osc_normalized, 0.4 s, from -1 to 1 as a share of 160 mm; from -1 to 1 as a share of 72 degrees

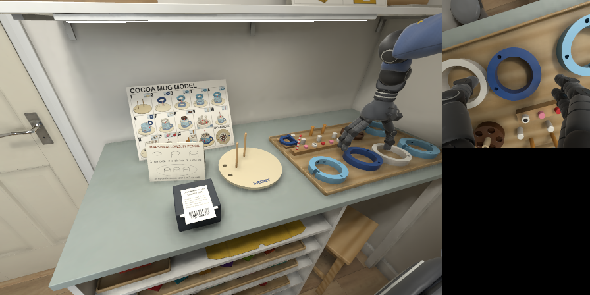R 469 -818 77, -8 4 -100, 45 89 0, 147, tips 0 -86 177, 15 84 178, -15 84 178. Base. Head -24 33. Camera 134 -46 483, 76 -34 -55, -41 -91 -1

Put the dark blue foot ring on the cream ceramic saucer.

[-0.013, -0.012, -0.010, -0.092, -0.086, -0.467, -0.93, 0.000, 0.000, 0.000, 0.000, 0.000, 0.000, 0.000, 0.000, 0.000, 0.000, 0.000, 0.000, 0.000, 0.000]
